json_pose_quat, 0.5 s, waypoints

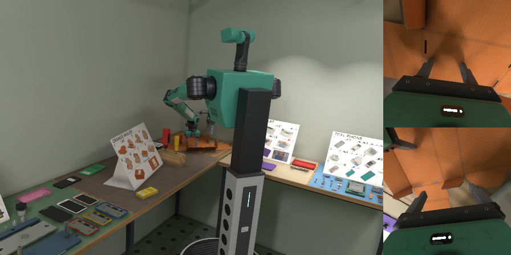R 709 -189 98, -13 12 -98, 97 -19 -15, 108. L 639 -5 15, 0 0 -100, -12 -99 0, 68. Base. Camera -1492 965 801, 88 -40 -26, -39 -92 7
{"right": {"position": [0.709, -0.189, 0.098], "rotation": [0.087, -0.772, -0.629, 0.012], "gripper": 0.108}, "left": {"position": [0.639, -0.005, 0.015], "rotation": [0.000, 0.998, -0.058, 0.000], "gripper": 0.068}, "base": [0.000, 0.000, 0.000]}

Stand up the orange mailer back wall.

{"right": {"position": [0.714, -0.190, 0.096], "rotation": [0.086, -0.748, -0.658, 0.012]}, "left": {"position": [0.638, -0.004, -0.001], "rotation": [0.003, 0.998, -0.060, -0.001]}}
